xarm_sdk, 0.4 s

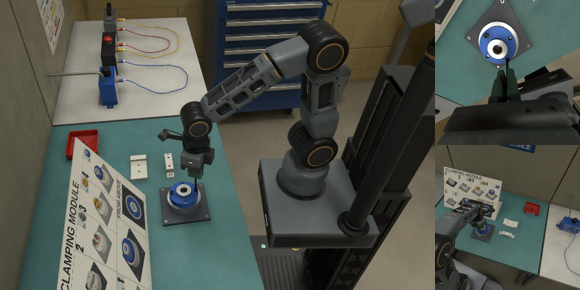R 396 72 141, 0 -1 -100, -31 -95 1, 5. Base. Camera 390 777 903, -5 -73 -68, -100 3 4
arm.set_servo_cartesian([395.5, 71.9, 141.1, 179.6, 0.0, -18.0])
arm.set_gripper_position(41)
base.move(0.0, 0.0, 0.0)

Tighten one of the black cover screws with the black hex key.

arm.set_servo_cartesian([395.7, 71.2, 133.1, 180.0, 0.3, 0.1])
arm.set_gripper_position(0)
